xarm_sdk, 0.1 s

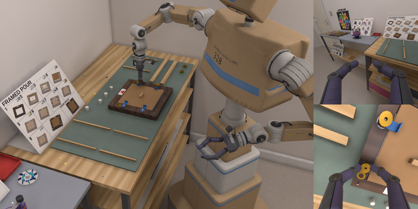R 234 -563 862, 0 0 -100, 53 85 0, 18, tips 0 -18 146, 0 17 146. L 331 179 969, 91 -33 -27, -34 -94 0, 34, tips 0 25 146, 0 -25 146. Base. Camera 969 905 1937, -40 -69 -61, -87 50 1
right.set_servo_cartesian([233.8, -563.0, 861.5, -179.7, 0.0, 147.9])
right.set_gripper_position(121)
right.move_thumb(0.0, -17.7, 145.6)
right.move_index(0.0, 16.9, 146.0)
left.set_servo_cartesian([330.7, 179.1, 969.3, 179.8, -74.5, -19.7])
left.set_gripper_position(228)
left.move_thumb(0.0, 25.1, 145.6)
left.move_index(0.0, -25.3, 146.2)
base.move(0.0, 0.0, 0.0)

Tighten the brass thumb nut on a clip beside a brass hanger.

right.set_servo_cartesian([234.3, -562.8, 861.9, -179.8, 0.2, 120.1])
right.set_gripper_position(23)
right.move_thumb(0.0, -1.2, 138.8)
right.move_index(0.0, -6.9, 135.1)
left.set_servo_cartesian([330.5, 178.9, 969.4, 179.7, -74.5, -19.5])
left.set_gripper_position(231)
base.move(0.1, 0.0, 0.0)
